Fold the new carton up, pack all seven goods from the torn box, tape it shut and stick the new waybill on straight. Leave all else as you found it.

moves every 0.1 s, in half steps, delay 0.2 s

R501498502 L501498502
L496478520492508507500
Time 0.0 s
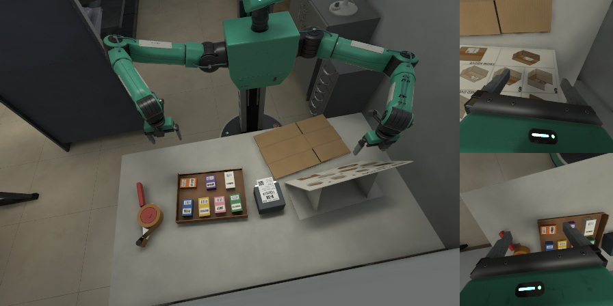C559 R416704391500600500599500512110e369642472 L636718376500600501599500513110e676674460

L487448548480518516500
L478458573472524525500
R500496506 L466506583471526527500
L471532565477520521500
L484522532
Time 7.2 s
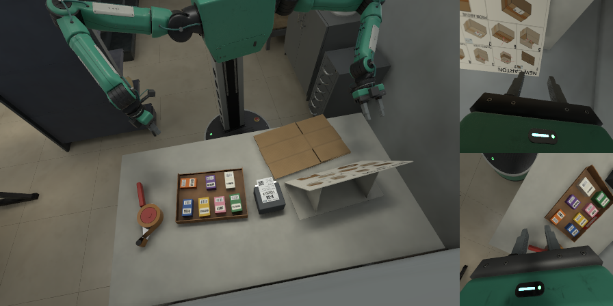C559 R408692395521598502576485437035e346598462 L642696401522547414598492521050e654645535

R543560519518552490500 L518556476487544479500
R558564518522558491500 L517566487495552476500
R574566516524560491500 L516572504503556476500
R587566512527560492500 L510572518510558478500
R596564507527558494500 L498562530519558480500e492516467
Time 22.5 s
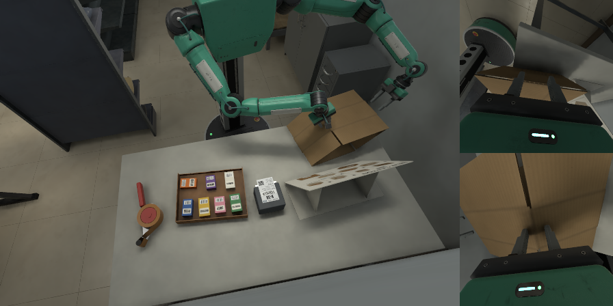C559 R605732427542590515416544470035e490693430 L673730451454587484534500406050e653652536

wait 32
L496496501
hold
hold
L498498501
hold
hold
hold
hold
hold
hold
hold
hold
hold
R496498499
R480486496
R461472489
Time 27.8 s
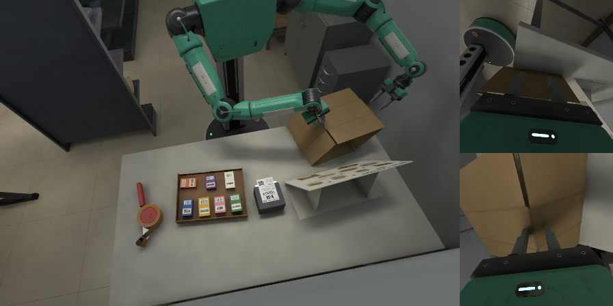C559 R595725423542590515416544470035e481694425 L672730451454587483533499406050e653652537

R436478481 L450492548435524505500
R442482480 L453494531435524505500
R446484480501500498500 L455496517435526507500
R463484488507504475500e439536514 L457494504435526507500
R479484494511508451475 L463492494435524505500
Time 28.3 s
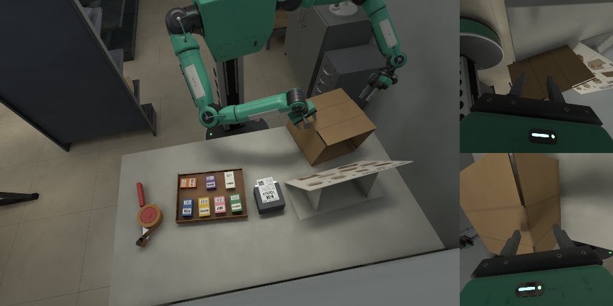C559 R578718417542590514416544470070e466696418 L661730463444568453515453413045e652641555

R482478497513512440500 L467490481435524505500
R478474496514512435500 L470490469435526505500
R474480495516512435500 L476492455435526505500e490596447
R471494492514512435500 L485492444437526504500
R471518492514510435500 L494490431437526504500
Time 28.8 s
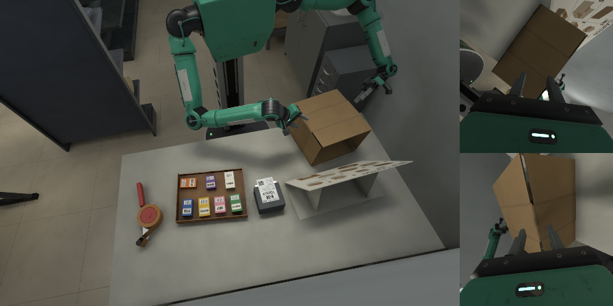C559 R571712415578560518442580482045e446709427 L652728458427529438502410457045e651651553

R471544492515510437500 L499492427441524505500
R476570490513512444500e483548611 L498494451462514505500
R483580491509512453500e516542610 L496496480
R489554499506508471500
hold
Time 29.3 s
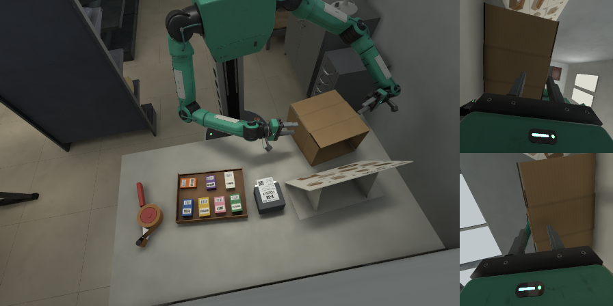C559 R564722412598512514489599497045e431723451 L652727443416498446502400501045e645676531

hold
R499500498
hold
hold
hold
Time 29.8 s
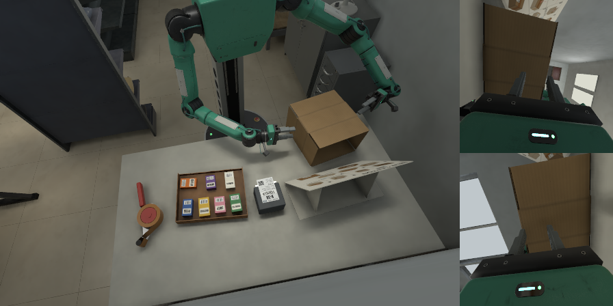C559 R564727412599503511497600499045e434727461 L651727443416498446502400500045e644676530

R499498502 L497496503
hold
hold
hold
R520494503501498498500 L477496492499500498500
R538492503503498495500 L458496483
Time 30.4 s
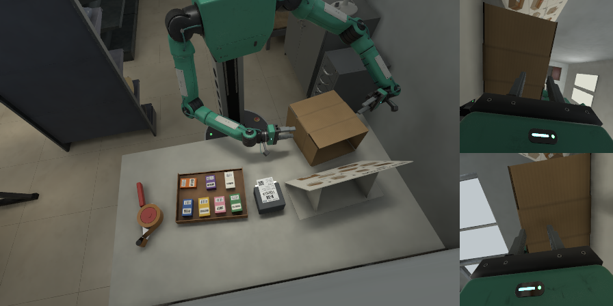C559 R564727412599503511497600499045e434727461 L651727444416499446502400500045e644676531

R542494506501498496500 L448496480499500498500
R529498508 L450496479501498498500
R521496508499500498500 L456496484
R517496508 L463494488499500498500
R510498505 L472496491
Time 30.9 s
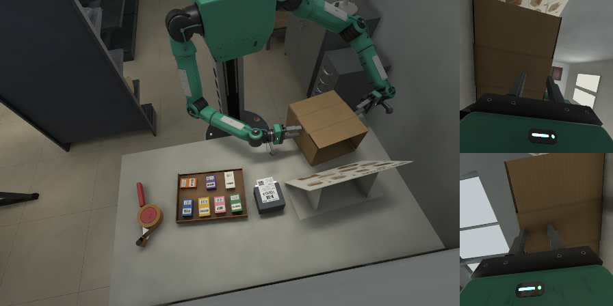C559 R572727413599501513499600500045e441726460 L642727439416500445500400500045e645675534

L479498494
L482498497
hold
hold
hold
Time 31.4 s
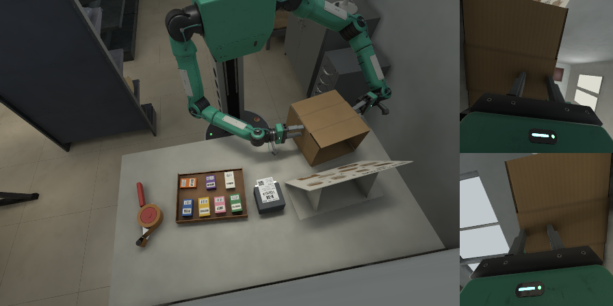C559 R574726413599500513500600500045e443726460 L637726438416501445499400500045e645674536

hold
R504496505 L489496497
R504482505 L489482497
R501464504502500501500 L486464496501500502500
R487456498512500505500 L473456487510502505500
R468456491523502508500 L455456476521504508500
R451454481533504511500 L439454464533504511500
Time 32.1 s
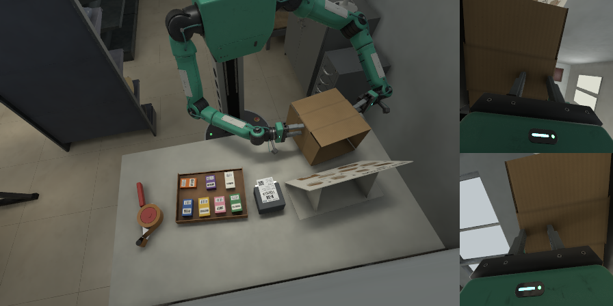C559 R573722413599500512499600501045e441726459 L636722437416501445500400499045e646672537

R441450476539504513500e447486468 L429450458539504513500
R433452472544504514500 L420452455544506514500
R426454470548506515500 L414454450549508517500
R421462465553506516500 L408462444553508518500
R416470462557506517500 L405470440557508517500
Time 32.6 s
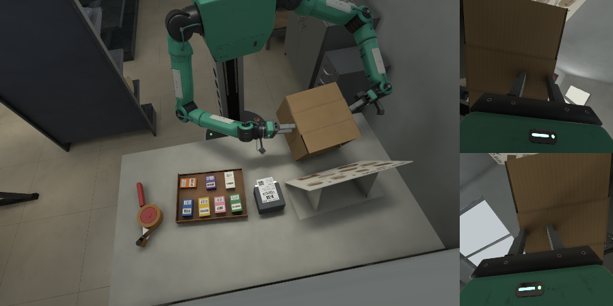C559 R558711406599508510489594533045e428723451 L622711427414508450510406467045e649665537

R414484463559506516500 L401482440559508516500e499500432
R412496463559506516500 L401494440561508515500
R411510462559506516500 L401508440560508513500
R416520462558506514500e452478491 L401520442558506512500
R418530464558506512500e460482497 L404532443556506513500
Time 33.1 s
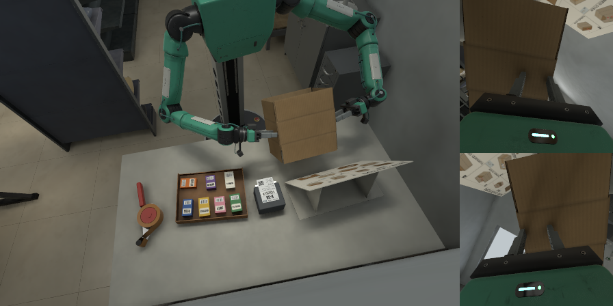C559 R535707395598517510481563575045e409716445 L601707412409518463519437424045e649665522

R423538466553506511500e466484499 L411540445553508511500
R430546469549506511500 L416546450548508509500
R438548473547504509500 L422548456544506508500
R450544477540504507500 L433544464537504506500
R459540481531502505500 L443538469530504504500
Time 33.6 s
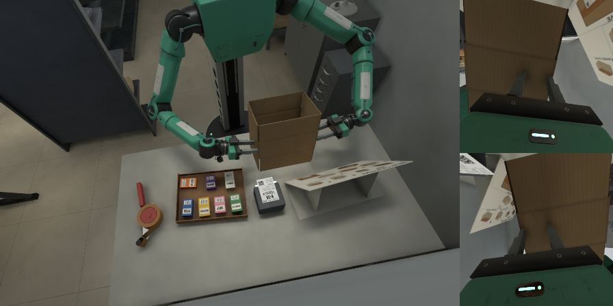C559 R514717385597522514482519596045e397711445 L580717398405522477519481404045e642670499

R479534492518502503500 L463532482518504503500
R496530501509500502500 L480530496507502502500
R506522507 L490522501502500499500
R508514506 L490516503
R507506504
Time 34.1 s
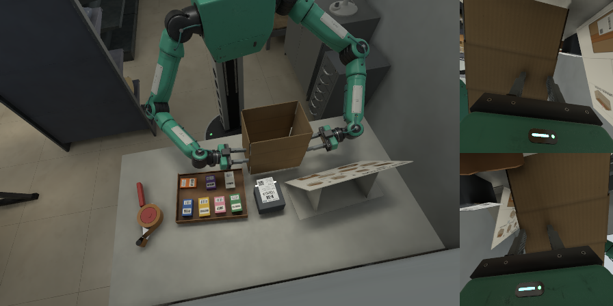C559 R505727381596523516483500599045e394709445 L573727393404523484517500401045e634675487

hold
hold
hold
R495496504 L501496502
R482494501 L516492504
R459490495 L540488507
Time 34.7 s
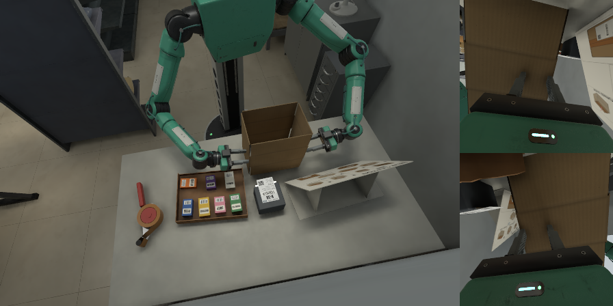C559 R505728381596523516483500599045e394710445 L572728393404523483517500401045e634676486

R446486493 L555486511
R460490497e483494507 L540490509
R483494499
hold
R500498500
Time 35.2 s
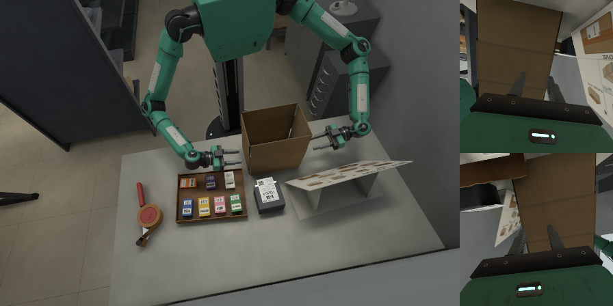C559 R497726380596523516483500599045e389707446 L581726395404523484517500401045e635674488

hold
hold
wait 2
L501500502
hold
hold
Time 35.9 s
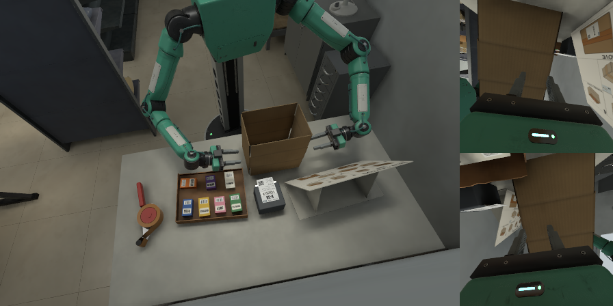C559 R497726380596523517483500599045e390708447 L581726395404523484517500401045e635674488

hold
Re492488488
Re473464471
R501498502e460446458
R499498502e461440453 L499498502
Re467440453
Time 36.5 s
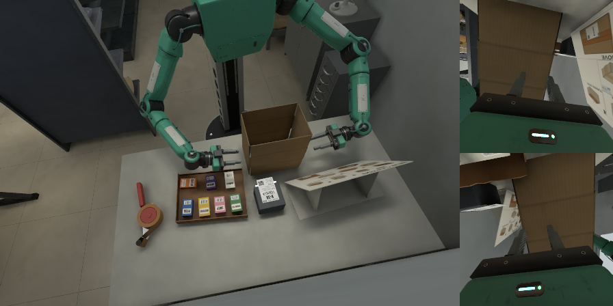C559 R497726380596523517483500599045e387705444 L581726395404523484517500401045e635674488

Re474442455
Re481444456
Re485444456
Re492448459
Re495450462
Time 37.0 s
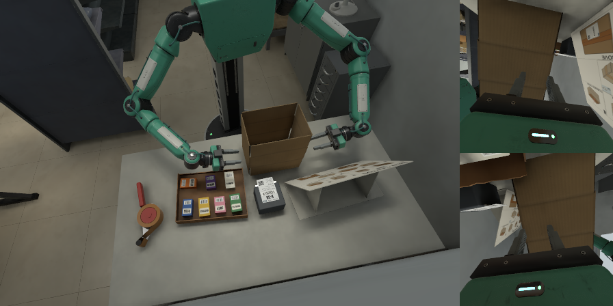C559 R497726380596523516483500599045e378689433 L581727395404523484517500401045e635674488

Re499452463
Re501452462
Re504454463
Re508456464
Re511456466
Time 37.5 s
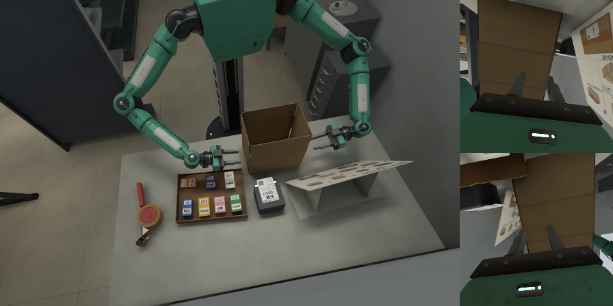C559 R497726380596523516483500599045e376676423 L581726395404523484517500401045e635674488

Re511456467
Re515458466
Re516464470
hold
hold
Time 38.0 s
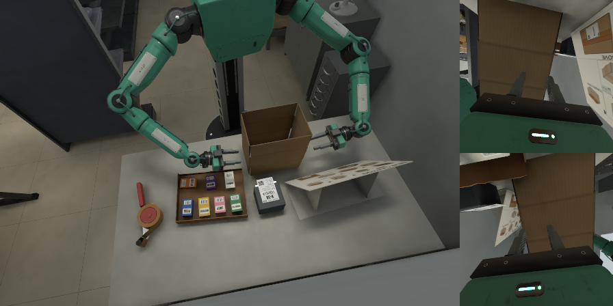C559 R497726380596523516483500599045e378664415 L581726395404523484517500401045e635674488

R499500504
hold
hold
R474498470476512503500 L511468536500500500515
R446496437452522508540 L519440572499500498500
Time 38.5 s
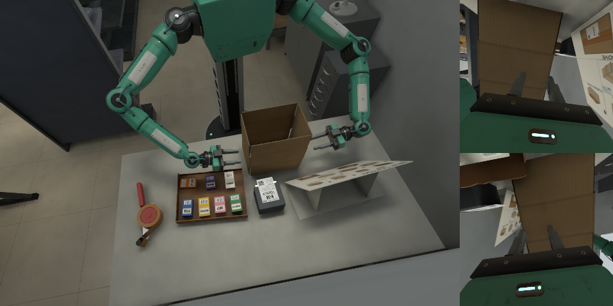C559 R496726380596523517483500599045e379662414 L581726395404523484517500401045e635674488

R427492423439526514540 L517424593500500492500
R430490427441526518540 L501424594502500487500
R430488419442526521529 L491424588504500484500
R426486413442526523500 L484424572504500484500
R428482417445524527500 L475440516502502487500
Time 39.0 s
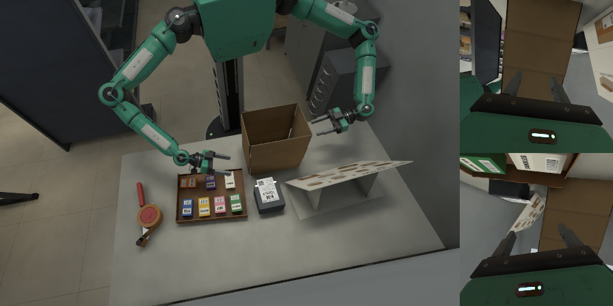C559 R486725368595531494496531595092e369659421 L584715408405527484517499401060e647663506

R426478418449524532500 L473460464e497482461
R423474416450526536500 L481480458501502498500
R424470418453526537500 L494492481
R423464425456526540500
R422458427457526544500
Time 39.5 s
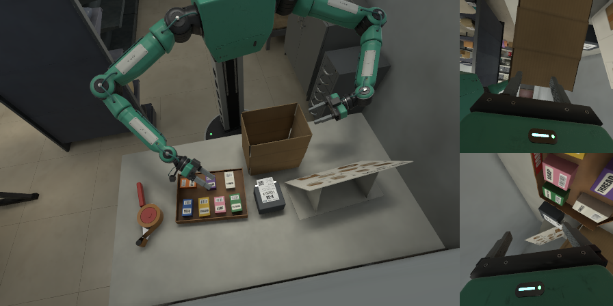C559 R464721343578541453499576565110e362655427 L578700413408537485516500401060e650654508

R425458430462526549500e501452483
R426460432470528553500e506456479
R432460441477530555500e515460473
R442462451483530557500e521460467
R458462464495528560500
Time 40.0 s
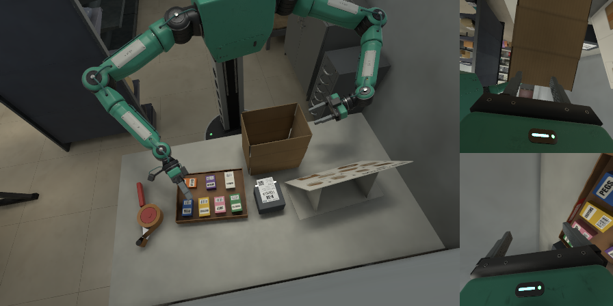C559 R445711323545544423475590537110e361645426 L578700413409537485516500401060e650654508

R478468482507524558500
R518474505521514556500
R555482532534504552500
R589484553542492542500
R608484568543484533500
